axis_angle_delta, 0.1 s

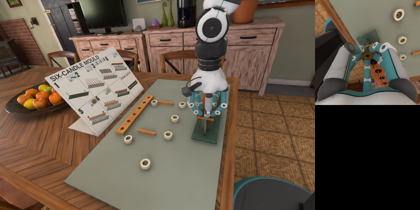R 403 122 138, -1 0 -100, 39 -92 0, 23, tips 0 -19 146, 19 -6 146, 13 16 146, -12 16 146, -18 -7 146. Base. Camera 275 525 455, 52 -64 -56, -82 -56 -12

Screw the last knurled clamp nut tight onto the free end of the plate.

position: 0.1 -0.1 0.1; rotation: -0.03 -0.04 -1.00 9.8; gripper: 0.9; thumb: 0.0 2.0 -1.2; index: -2.5 0.8 -1.7; middle: -1.8 -2.1 -1.8; ring: 1.7 -2.0 -1.7; little: 2.6 0.9 -1.8
base: 0.0 0.0 0.0
